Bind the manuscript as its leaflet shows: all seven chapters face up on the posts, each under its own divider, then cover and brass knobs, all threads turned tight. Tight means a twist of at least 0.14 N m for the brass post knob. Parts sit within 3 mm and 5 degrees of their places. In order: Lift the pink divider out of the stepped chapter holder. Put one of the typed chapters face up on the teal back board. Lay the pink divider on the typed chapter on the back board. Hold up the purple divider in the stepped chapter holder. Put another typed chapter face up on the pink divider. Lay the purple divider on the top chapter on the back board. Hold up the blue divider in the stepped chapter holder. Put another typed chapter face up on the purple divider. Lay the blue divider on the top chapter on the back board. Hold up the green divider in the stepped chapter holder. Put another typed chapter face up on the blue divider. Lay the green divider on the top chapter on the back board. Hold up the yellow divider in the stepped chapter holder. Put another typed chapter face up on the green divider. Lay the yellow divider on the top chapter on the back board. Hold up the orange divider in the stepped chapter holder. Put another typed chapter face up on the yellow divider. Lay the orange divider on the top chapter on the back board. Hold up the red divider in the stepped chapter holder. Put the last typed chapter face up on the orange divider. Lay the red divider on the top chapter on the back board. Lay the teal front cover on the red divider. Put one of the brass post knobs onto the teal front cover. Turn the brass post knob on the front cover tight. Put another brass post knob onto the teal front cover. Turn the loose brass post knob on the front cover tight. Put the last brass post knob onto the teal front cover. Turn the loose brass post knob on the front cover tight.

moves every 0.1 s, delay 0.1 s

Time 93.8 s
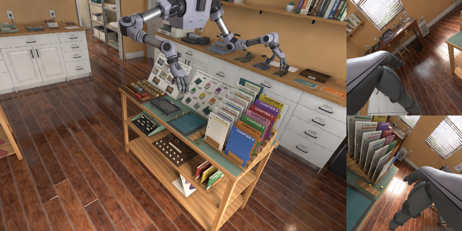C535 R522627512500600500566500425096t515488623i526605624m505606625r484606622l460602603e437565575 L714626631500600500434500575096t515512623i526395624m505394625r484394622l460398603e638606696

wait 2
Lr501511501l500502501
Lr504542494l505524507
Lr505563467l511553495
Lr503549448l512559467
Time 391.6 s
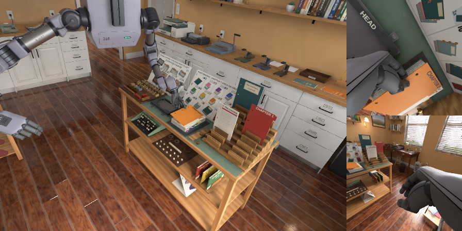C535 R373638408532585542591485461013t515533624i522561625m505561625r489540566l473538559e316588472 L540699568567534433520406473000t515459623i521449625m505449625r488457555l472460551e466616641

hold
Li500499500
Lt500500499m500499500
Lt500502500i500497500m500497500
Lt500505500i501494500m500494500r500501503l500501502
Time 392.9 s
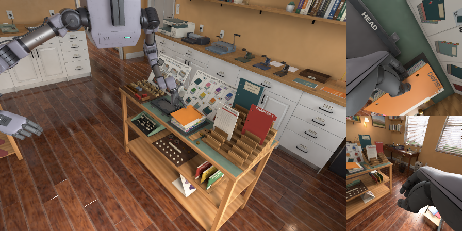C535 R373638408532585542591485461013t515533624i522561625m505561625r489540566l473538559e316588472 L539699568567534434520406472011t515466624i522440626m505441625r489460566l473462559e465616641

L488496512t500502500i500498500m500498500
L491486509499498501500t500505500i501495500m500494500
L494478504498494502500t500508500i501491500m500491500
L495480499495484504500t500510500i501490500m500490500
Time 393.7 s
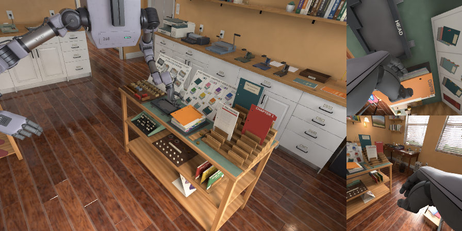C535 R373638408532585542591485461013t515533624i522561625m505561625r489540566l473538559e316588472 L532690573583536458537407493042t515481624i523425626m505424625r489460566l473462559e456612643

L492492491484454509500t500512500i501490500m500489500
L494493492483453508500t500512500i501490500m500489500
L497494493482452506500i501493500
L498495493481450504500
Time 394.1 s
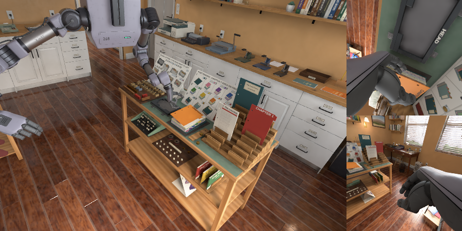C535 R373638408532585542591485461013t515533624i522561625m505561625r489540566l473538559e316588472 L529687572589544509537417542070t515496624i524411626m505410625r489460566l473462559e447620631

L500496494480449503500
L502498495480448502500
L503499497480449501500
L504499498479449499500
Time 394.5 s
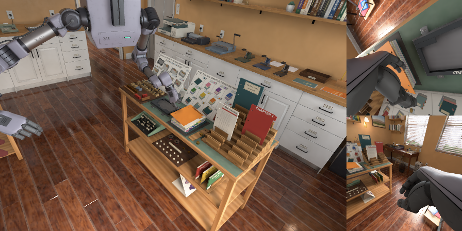C535 R373638408532585542591485461013t515533624i522561625m505561625r489540566l473538559e316588472 L528686571563558552496436576078t515500624i525407626m505407625r489460566l473462559e448626621

L504499499480450497500
L504500499480450495500
L503501499479449494500
L501501499479450492500
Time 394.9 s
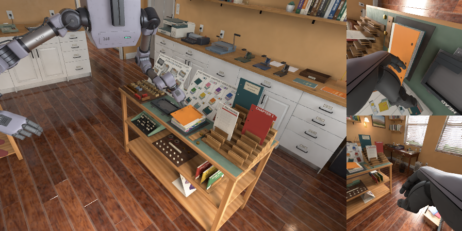C535 R373638408532585542591485461013t515533624i522561625m505561625r489540566l473538559e316589472 L528687571520575563438460567078t515500624i525407626m505407625r489460566l473462559e454629618

L500502500480451491500
L498503499481451489500
L497503498482454488500
L495503498481453487500
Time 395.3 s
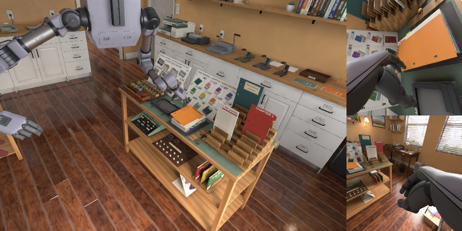C535 R373638408532585542591485461013t515533624i522561625m505561625r489540566l473538559e316589472 L527688570493589545405480525078t515500624i525407626m505407625r489460566l473462559e456630617

L494504498481453486500
L494505498482453484500
L494506498484457485500
L496509497488467488500
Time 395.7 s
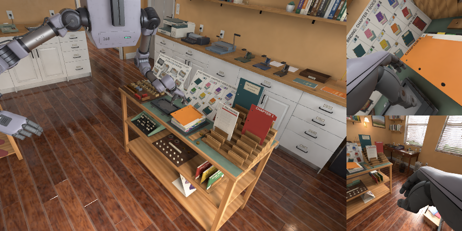C535 R373638408532585542591485461013t515533624i522561625m505561625r489540566l473538559e316589472 L525690568494599508412498453078t515500624i525407626m505407625r489460566l473462559e452631613

L500512496492478492500
L502514495496489496500
L503513496
L502508498
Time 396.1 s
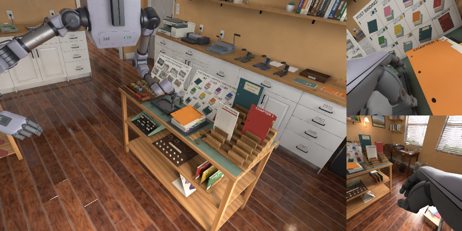C535 R373638408532585542591485461013t515533624i522561625m505561625r489540566l473538559e316589472 L524694566506600495433500426078t515500624i525407626m505407625r489460566l473462559e450632608

hold
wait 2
L501501500
L502501499499500499500
L503502497
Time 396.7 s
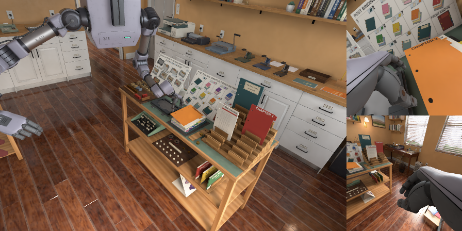C535 R373638408532585542591485461013t515533624i522561625m505561625r489540566l473538559e316589472 L525697565506600495434500425078t515500624i525407626m505407625r489460566l473462559e451633607

L503502496499500499500
L504501496
L504500496
L504500496
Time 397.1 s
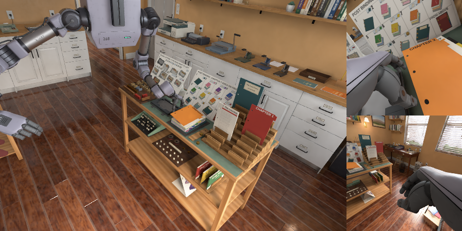C535 R373638408532585542591485461013t515533624i522561625m505561625r489540566l473538559e316589472 L527698563507600493434500425078t515500624i525407626m505407625r489460566l473462559e452633607

L504500495
L504500496
L503500496
L503500496
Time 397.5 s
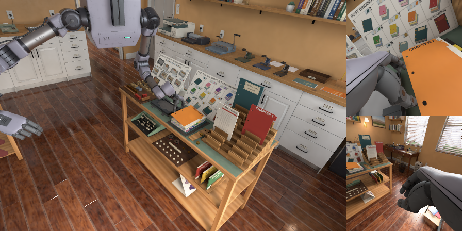C535 R373638408532585542591485461013t515533624i522561625m505561625r489540566l473538559e316589472 L528698562507600493434500425078t515500624i525407626m505407625r489460566l473462559e454634605

L504500496
L504500496
L503500497
L502500498
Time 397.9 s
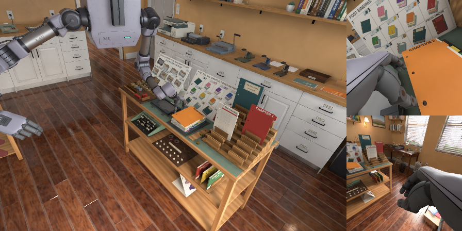C535 R373638408532585542591485461013t515533624i522561625m505561625r489540566l473538559e316589472 L530698560507600493434500425078t515500624i525407626m505407625r489460566l473462559e455635604

L502500498
hold
hold
hold
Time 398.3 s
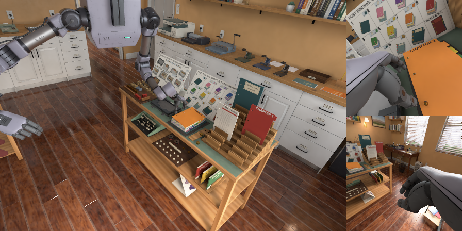C535 R373638408532585542591485461013t515533624i522561625m505561625r489540566l473538559e316589472 L531698559507600493434500425078t515500624i525407626m505407625r489460566l473462559e456635603

L499500501
L498500502
L498500503
L498500502
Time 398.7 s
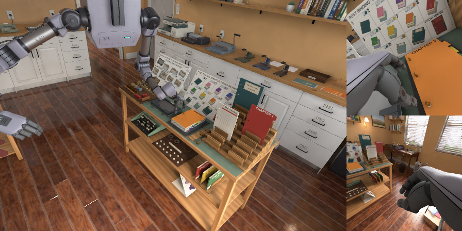C535 R373638408532585542591485461013t515533624i522561625m505561625r489540566l473538559e316589472 L530698560507600493434500425078t515500624i525407626m505407625r489460566l473462559e455635603

hold
hold
hold
L498493503
L496485505501501500500t500498500i500501500m500502500
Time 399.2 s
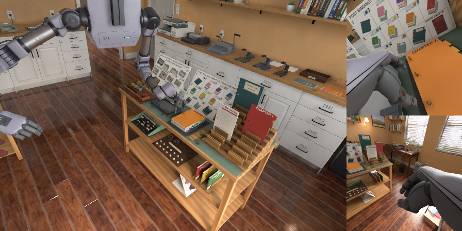C535 R373638408532585542591485461013t515533624i522561625m505561625r489540566l473538559e316589472 L530698560507600493434500425078t515500624i525407626m505407625r489460566l473462559e455635604

L495477506503506501500t500495500i500504500m500505500
L498472505506513504500t500491500i499508500m500509500
L505471502512525508500t500490500i499510500m500510500
L513471498518536511500t500489500i499510500m500511500
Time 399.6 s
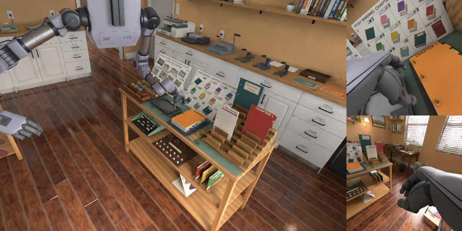C535 R373638408532585542591485461013t515533624i522561625m505561625r489540566l473538559e316589472 L528689562504600497427501431069t515495624i524411626m505412625r489460566l473462559e452633607

L517472495522542512500t500489500i499510500m500511500
L516473494523543512500t500490500i499510500m500511500
L513477495522538510500t500490500i499511500m500511500
L510481496519532508500t500491500i499511500m500511500
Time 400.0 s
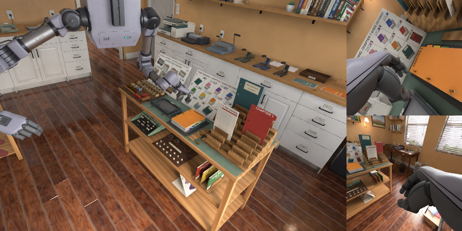C535 R373638408532585542591485461013t515533624i522561625m505561625r489540566l473538559e316589472 L534677562495596527402500482041t515482624i523425626m505426625r489460566l473462559e459634607

L510481497520532508500t500490500i499508500m500507500
L511478496522535508500t500491500i499506500m500505500
L510479496522534508500t500496500i500504500m500503500
L509480497522533507500t500500499m500501500
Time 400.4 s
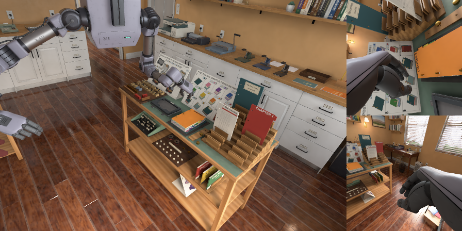C535 R373638408532585542591485461013t515533624i522561625m505561625r489540566l473538559e316589472 L538668561505584555405487528019t515470625i522436626m505437625r489460566l473462559e463636604

L509481497522532506500t500494498i500505499m500504499r500500499l500500499
L509482497523532505500t500499500i500501500m500501500r500499500l500501500
L510481496525534505500t500498499i500502499m500501499
L512481496527535505500t500501501i500498500m500499500r500500501l500500501
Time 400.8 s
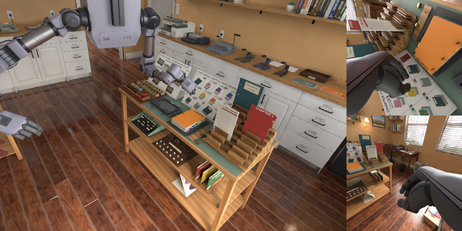C535 R373638408532585542591485461013t515533624i522561625m505561625r489540566l473538559e316589472 L543659561529564571429465561011t515466623i522441625m505440625r489460565l473462559e465637601

L512484496525532504500t500501501i500499500
L511486496523529503500
L513486496526532503500
L516484495530535502500
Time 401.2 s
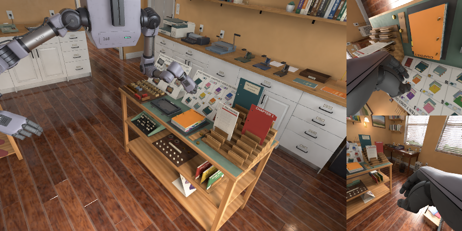C535 R373638408532585542591485461013t515533624i522561625m505561625r489540566l473538559e316589472 L548652559557543570458441569013t515467624i522439625m505439625r489460566l473462560e465637599

L516486494527532501500
L515488494524528501500
L516488495526529500500
L519486495529532499500
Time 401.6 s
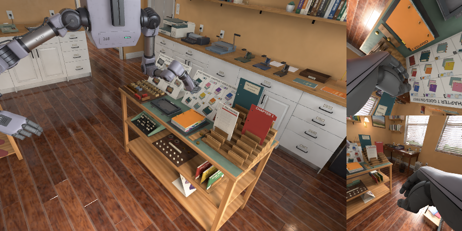C535 R373638408532585542591485461013t515533624i522561625m505561625r489540566l473538559e316589472 L556645556585520549489416553013t515468625i522439625m505439625r489460566l473462560e468637601

L519486495530532499500
L519486495529531499500
L518487495527529498500
L519487495527528497500
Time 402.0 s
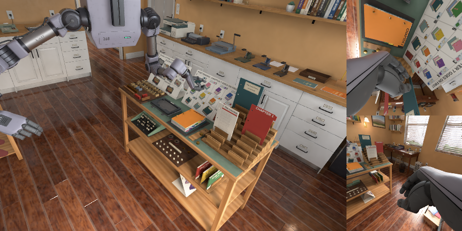C535 R373638408532585542591485461013t515533624i522561625m505561625r489540566l473538559e316589472 L565638551600505507504401510013t515468625i522439625m505439625r489460566l473462560e476635608

L522484495531531496500
L525481494535535495500
L525481494535534494500
L523483493532532494500
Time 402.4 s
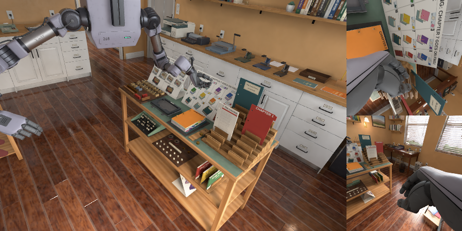C535 R373638408532585542591485461013t515533624i522561625m505561625r489540566l473538559e316589472 L574631547593505464493406467013t515468625i522439625m505439625r489460566l473462560e491627620

L517487494524524496500
L511491496515515497500
L505496498507507499500
hold
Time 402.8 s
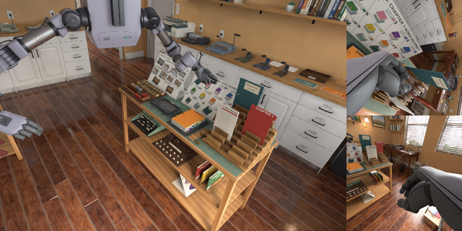C535 R373638408532585542591485461013t515533624i522561625m505561625r489540566l473538559e317589472 L580626544577516438471423443013t515468625i522439625m505439625r489460566l473462560e511610632

hold
hold
B500500501
B502501505
B505502513
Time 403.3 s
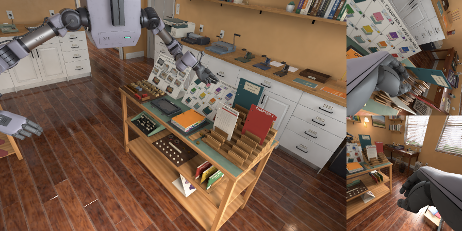C535 R373638408532585542591485462013t515533624i522561625m505561625r489540566l473538559e317589472 L581626544575518436468425441013t515468625i522439625m505439625r489460566l473462560e513608633

B509504523
B512506533
B515507542
B518509550
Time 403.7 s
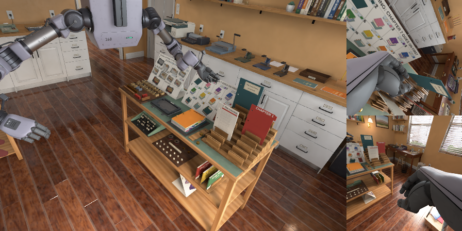C535 R386638403529585544593485467013t515533624i522561625m505561625r489540566l473538559e325589464 L584626552579518441472425440013t515468625i522439625m505439625r489460566l473462560e512608637

B521510559
B523512566
B525513572
B527514576
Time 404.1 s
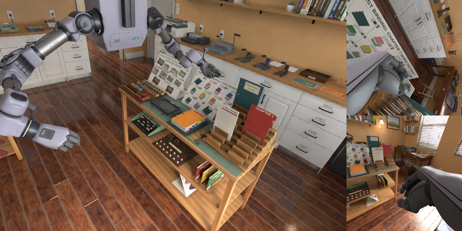C535 R420638395521585548597485483013t515533624i522561625m505561625r489540566l473538559e351589445 L592626574587518455482425436013t515468625i522439625m505439625r489460566l473462560e506608647

B528515581
B529515583
L500500501 B529515583
B529516584
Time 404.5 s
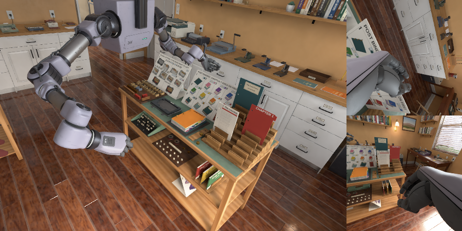C535 R469638394510585552599485506013t515533624i522561625m505561625r489540566l473538559e390589427 L596626608595518476497425434013t515468625i522439625m505439625r489460566l473462560e496607658

B529516583
B529515582
B527514577
B525513574
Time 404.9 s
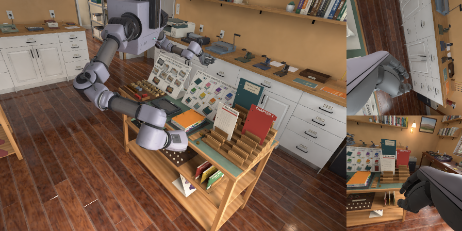C535 R521638405497585553594485530013t515533624i522561625m505561625r489540566l473538559e436589418 L592626643598518499513425435013t515468625i522439625m505439625r489460566l473462560e482607668

B524512569
B522511561
B519510553
B516508547
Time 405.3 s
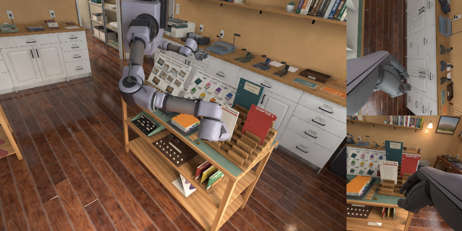C535 R560638423486585551587485548013t515533624i522561625m505561625r489540566l473538559e474589418 L582626670596518519526425439013t515467625i522439625m505439625r489460566l473462560e469607673

B513506538
B511504529
B507503518
B503502509
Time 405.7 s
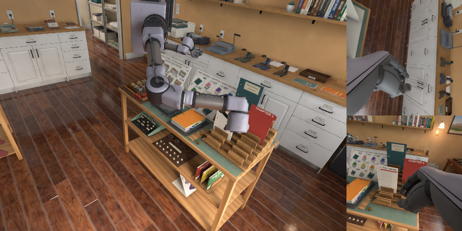C535 R580638437481585549580485558013t515533624i522561625m505561625r489540566l473538559e496589422 L573626685594518530533425442013t515467625i522439625m505439625r489460566l473462560e461608675

hold
hold
hold
hold
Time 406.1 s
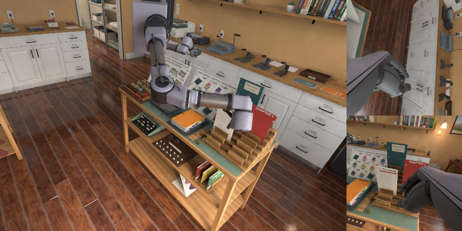C535 R583638439480585548580485559013t515533624i522561625m505561625r489540566l473538559e499589423 L572626687593518532534425443013t515467625i522439625m505439625r489460566l473462560e460608675

hold
R507497501
R516493503501501499500
R530487506502502497500
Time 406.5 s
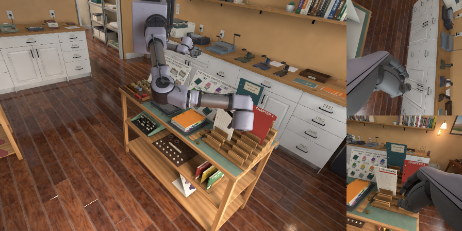C535 R585637439480585549580485559013t515533624i522561625m505561625r489540566l473538559e500589424 L572626687593518532534425443013t515467625i522439625m505439625r489460566l473462560e460608675

R541483510503502496500
R549483519504502496500
R552486528503502496500
R552491535503503496500
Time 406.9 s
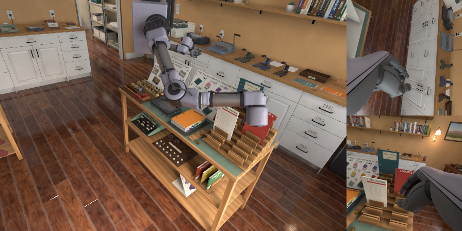C535 R602631445486583553580478555013t515533624i522561625m505561625r489540566l473538559e513597432 L572626687593518532534425443013t515467625i522439625m505439625r489460566l473462560e460608675

R550495538503503497500
R548499541502503497500
R546500542502503497500
R544500541502502497500
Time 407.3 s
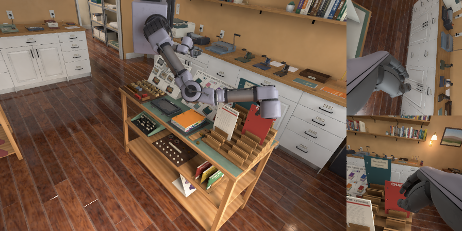C535 R624629461492582557581472551013t515533624i522561625m505561625r489540566l473538559e532602447 L572626687593518532534425443013t515467625i522439625m505439625r489460566l473462560e460608674

R539500536502502497500
R530500528501502497500
R517501517
R508501507500501499500
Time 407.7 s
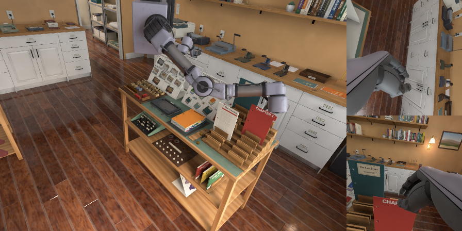C535 R639629475496580560581468549013t515533624i522561625m505561625r489540566l473538559e546599460 L572626687593518532534425443013t515467625i522439625m505439625r489460566l473462560e460608674

R503500502
hold
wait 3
R499500499
R499500498
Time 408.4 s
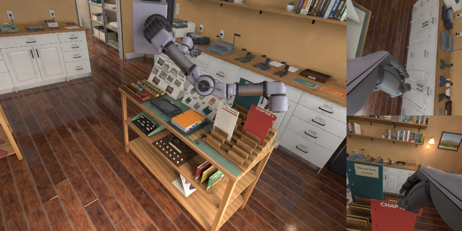C535 R640629476497580560581467548013t515533624i522561625m505561625r489540566l473538559e548599462 L572626687593518532534425443013t515467625i522439625m505439625r489460566l473462560e460608675

hold
hold
hold
R498507503
R496514506
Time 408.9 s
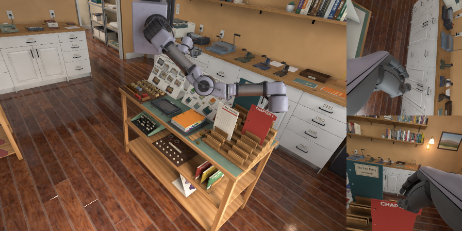C535 R640629475497580560581467548013t515533624i522561625m505561625r489540566l473538559e547599462 L572626687593518532534425443013t515467625i522439625m505439625r489460566l473462560e460608675

R494519509
R493521510
R493520509
R495517508t500501500i500498500m500498500
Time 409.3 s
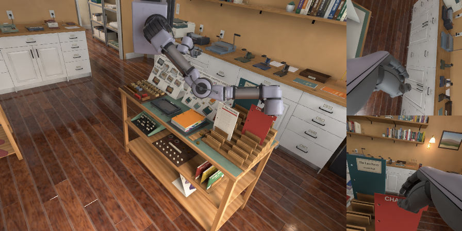C535 R638636478497580560581468548013t515533624i522561625m505561625r489540566l473538559e545603463 L572626687593518532534425443013t515467625i522439625m505439625r489460566l473462560e460608675

R498509505t500504500i499495500m500495500
R498505502t500504500i499494500m500495500
Rt500504500i499494500m500495500
Rt500504500i499494500m500495500
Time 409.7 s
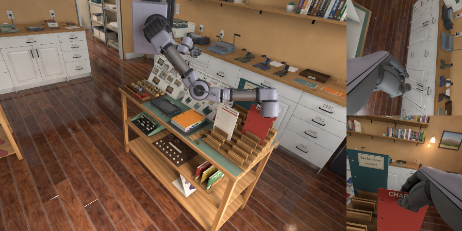C535 R637639480498581559581467548006t515536624i521557626m505557625r489540566l473538559e542606464 L572626687593518532534425443013t515467625i522439625m505439625r489460566l473462560e460608675

Rt500504500m500495500
Rt500504500i500498499m500500499
Rt500506498i499493497m500496497
Rt502519492i499486495m500489494r500501498l500500499
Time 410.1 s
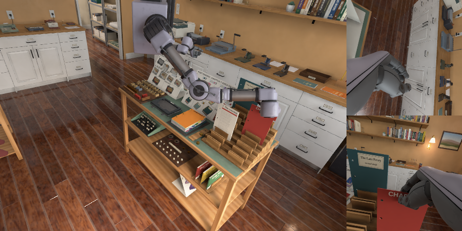C535 R637639480499581559581467548000t515539625i521554626m505554626r489540566l473538559e542606464 L572626687593518532534425443013t515467625i522439625m505439625r489460566l473462560e460608675

Rt504531484i498480492m500483491r500500497l500500497
R498503502501499502500t505534481i498478490m500481490r500500497
R498496502500499503500i498478489r500500497l500500498
R499486502499498504500m500482489r500500497l500500498
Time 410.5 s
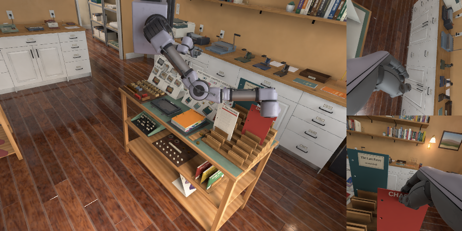C535 R637639480498581559581467548000t515541624i521553626m505552625r489540563l473538556e543606464 L572626687593518532534425443013t515467625i522439625m505439625r489460566l473462560e460608675

R501471502496495506500r500500497l500500498
R502461499493493509500t506534481i498479490r500501497l500500498
R497465494492493509500r500501497l500501498
R487476486493494508500
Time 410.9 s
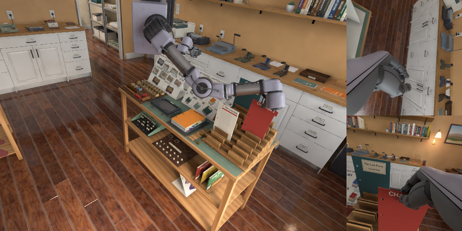C535 R636630481488584554581477554000t515541624i521552626m505552625r489541559l473537554e547601465 L572626687593518532534425443013t515467625i522439625m505439625r489460566l473462560e460608675

R473491474r500501498l500501498
R462501463
R455507457
R454506454m500483490r500501499l500501499
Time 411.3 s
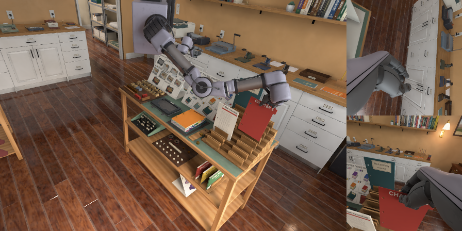C535 R626624470479586547579486560000t515541624i521552626m505551625r488542556l473539552e543601457 L572626687593518532534425443013t515467625i522439625m505439625r489460566l473462560e460608675

R453506453
R453507454
R453508454
R453507455t506532483i498481491m500485491l500501500
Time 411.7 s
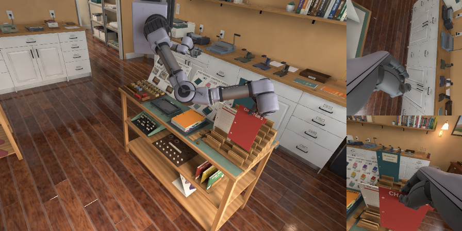C535 R606627452479586547579486560000t515541624i521552626m505551625r488543556l472540551e522600438 L572626687593518532534425443013t515467625i522439625m505439625r489460566l473462560e460607675

R456509460t506533482i498480491
R458512466t505530485i499482492m500486492
R470516484t504525488i499485493m500489493
R483518502501501500500
